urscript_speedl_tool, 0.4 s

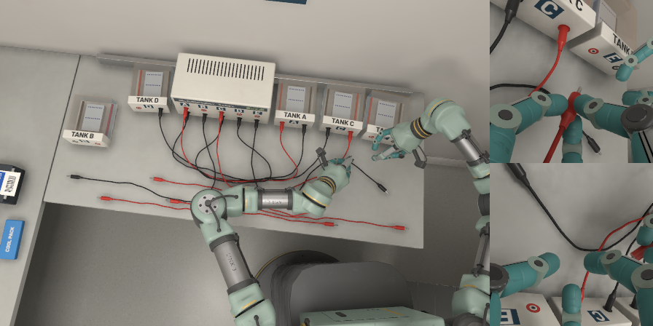R 420 1136 324, -45 87 -20, -87 -37 32, 26, tips 0 -20 147, 18 11 147, -18 11 147. L 312 1138 293, 55 60 58, 45 -80 40, 8, tips 0 11 146, 11 -6 146, -11 -5 146. Base. Camera 1242, 0 97 25, 100 0 0

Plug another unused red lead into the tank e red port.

speedl(in_tool([-0.038, 0.013, -0.016, -0.06, -0.05, 0.06]), a=5) # right
rq_move(209) # right
set_thumb([0.000, 0.000, 0.000]) # right
set_index([0.000, 0.000, 0.000]) # right
set_middle([0.000, 0.000, 0.000]) # right
speedl(in_tool([-0.019, 0.012, 0.038, -0.09, 0.18, -0.13]), a=5) # left
rq_move(255) # left
set_thumb([0.000, 0.000, 0.000]) # left
set_index([0.000, 0.000, 0.000]) # left
set_middle([-0.002, -0.001, 0.001]) # left
set_base([0.000, 0.000, 0.000])
